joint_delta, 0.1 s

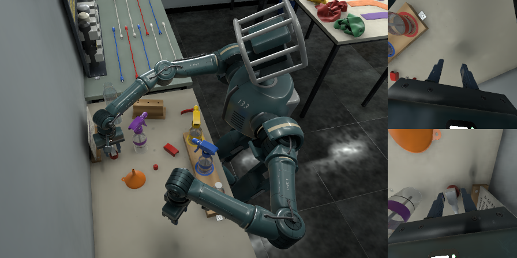R joints 95 -2 -118 35 -64 78 113, 617 -50 47, 1 0 -100, 98 18 1, 40. L joints 109 68 -93 104 -80 102 -10, 423 347 191, 0 0 -100, 74 68 0, 42. Torso joints 275. Base. Camera 514 711 1087, -20 -60 -78, -96 26 4

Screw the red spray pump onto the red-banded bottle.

R500500500500500500500460 B500500500
